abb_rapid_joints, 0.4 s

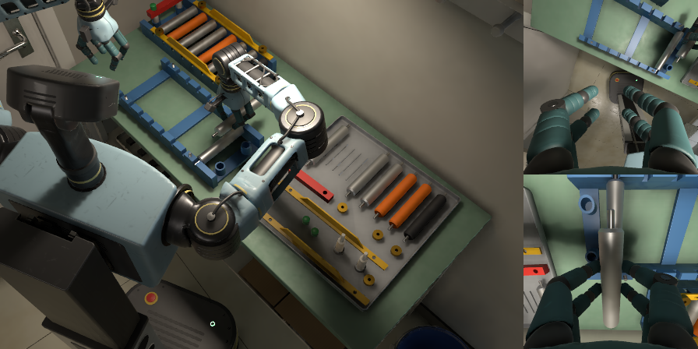R joints 95 22 -104 83 95 -78 -8, 511 -72 125, 0 -1 -100, 38 93 -1, 22, tips 19 -19 130, 19 20 130, -19 20 130, -19 -19 130. L joints 124 53 -96 110 -64 103 -31, 404 200 352, 0 0 -100, 0 -100 0, 32, tips 19 24 131, 19 -24 130, -19 -24 130, -19 24 131. Torso joints 725. Base. Camera -286 -472 1264, 49 20 -85, 38 -93 0
T_ROB_R: MoveAbsJ [94.6,22.2,-104.3,83.2,95.5,-78.4,-7.9], vmax, fine, tool0;
T_ROB_R: g_MoveTo 22.3;
T_ROB_R: Set_thumb [18.6,-18.6,130.1];
T_ROB_R: Set_index [18.6,19.9,130.2];
T_ROB_R: Set_middle [-18.6,19.7,130.4];
T_ROB_R: Set_ring [-18.6,-18.9,130.2];
T_ROB_L: MoveAbsJ [124.0,53.2,-96.2,110.3,-63.5,102.5,-31.1], vmax, fine, tool0;
T_ROB_L: g_MoveTo 32.5;
T_ROB_L: Set_thumb [18.6,24.2,130.8];
T_ROB_L: Set_index [18.6,-24.4,130.5];
T_ROB_L: Set_middle [-18.6,-24.4,130.5];
T_ROB_L: Set_ring [-18.6,24.5,131.2];
Set_torso [725.0];
Set_base [0.0,0.0,0.0];

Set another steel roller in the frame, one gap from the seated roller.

T_ROB_R: MoveAbsJ [89.4,1.7,-103.2,69.5,94.0,-77.3,-0.3], vmax, fine, tool0;
T_ROB_R: g_MoveTo 7.3;
T_ROB_R: Set_thumb [18.6,10.8,115.0];
T_ROB_R: Set_index [18.6,-21.8,103.6];
T_ROB_R: Set_middle [-18.6,-22.0,103.7];
T_ROB_R: Set_ring [-18.6,21.5,103.8];
T_ROB_L: MoveAbsJ [124.1,53.1,-96.1,110.2,-63.4,102.6,-31.0], vmax, fine, tool0;
T_ROB_L: g_MoveTo 32.9;
T_ROB_L: Set_thumb [18.6,24.4,130.8];
T_ROB_L: Set_index [18.6,-24.8,130.6];
T_ROB_L: Set_middle [-18.6,-24.8,130.6];
T_ROB_L: Set_ring [-18.6,24.4,130.5];
Set_torso [723.9];
Set_base [0.0,0.2,0.0];
